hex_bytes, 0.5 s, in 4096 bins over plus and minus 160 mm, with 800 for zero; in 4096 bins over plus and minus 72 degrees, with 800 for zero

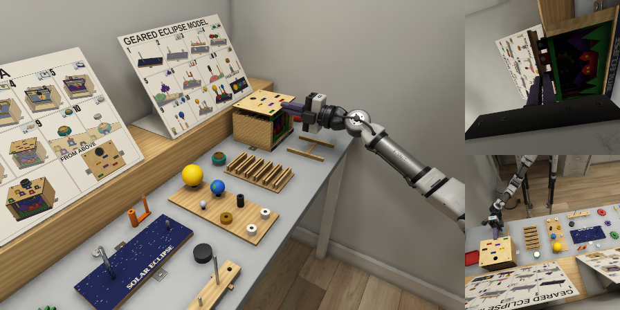R 150 383 847, -82 0 58, -1 100 0, 5. Base. Camera 1260, -2 55 83, 100 4 0

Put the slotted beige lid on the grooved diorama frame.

8058A27FD800800800FFF800800800
